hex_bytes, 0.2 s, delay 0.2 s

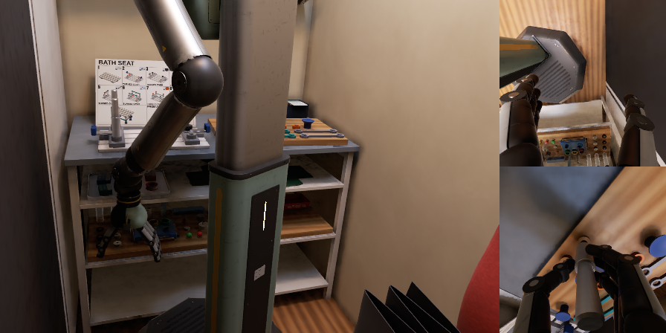R 139 365 1902, 1 100 1, 86 0 -52, 26, tips 0 -20 144, 23 13 145, 0 24 148, -23 13 145. L -284 630 963, -1 100 -2, -99 -2 -13, 126, tips 0 76 145, 23 -74 147, 0 -74 147, -23 -74 147. Base. Camera 1301, 2 35 94, 100 -6 0

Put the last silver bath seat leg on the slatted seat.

7D47F47C37FE7FD7ABEA1800800800800800800800800800800800800800800800800800800000800800800800800800800800800800800800800800800
